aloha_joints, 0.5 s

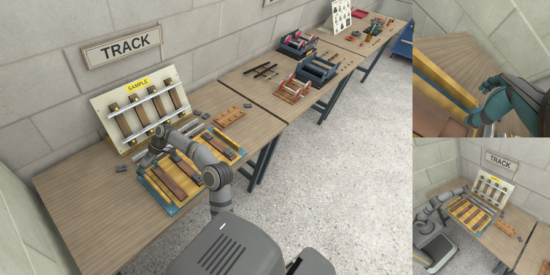R joints 41 38 44 74 13 76 -92, 521 -2 82, 1 0 -100, 10 100 0, 58, tips 12 4 105, 18 75 106, 4 74 106. Torso joints 419. Base. Camera -56 247 969, 46 -49 -74, -69 -72 4
[0.719, 0.658, 0.759, 1.286, 0.219, 1.325, -1.607, 0.72, 0.012, 0.004, 0.105, 0.018, 0.075, 0.106, 0.004, 0.074, 0.106, 0.419, 0.000, 0.000, 0.000]

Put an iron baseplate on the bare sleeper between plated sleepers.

[0.723, 0.655, 0.760, 1.289, 0.221, 1.326, -1.609, 0.72, 0.012, 0.004, 0.104, 0.018, 0.075, 0.105, 0.004, 0.075, 0.106, 0.419, 0.069, 0.057, 0.000]
